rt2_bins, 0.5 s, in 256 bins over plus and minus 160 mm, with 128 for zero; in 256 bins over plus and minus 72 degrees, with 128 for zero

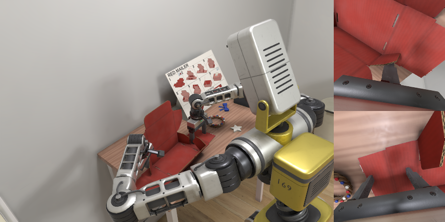R 479 -43 15, 0 0 -100, -24 97 0, 88. L 451 280 48, 29 -22 -93, -42 85 -33, 0. Base. Camera -343 607 843, 73 -43 -53, -57 -81 -12

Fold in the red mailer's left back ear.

0 128 128 128 128 128 128 52 130 83 130 122 138 120 254 128 128 128
